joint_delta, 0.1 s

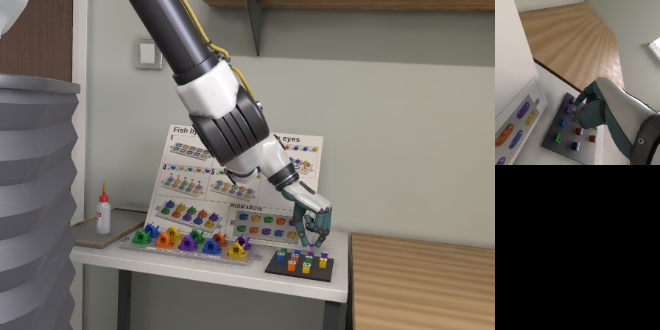R joints 2 36 68 -2 -85 109, 289 -620 47, -2 -4 -100, -43 -90 5, 4, tips 15 33 124, 16 60 125, 6 44 71, -10 40 63, -21 40 57. Torso joints 461. Base. Camera -623 -263 336, 97 -21 -13, -21 -98 6

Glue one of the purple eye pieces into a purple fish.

R498503506504495500496t500503499i500498499m500500500r500500500l500500500 B500500500
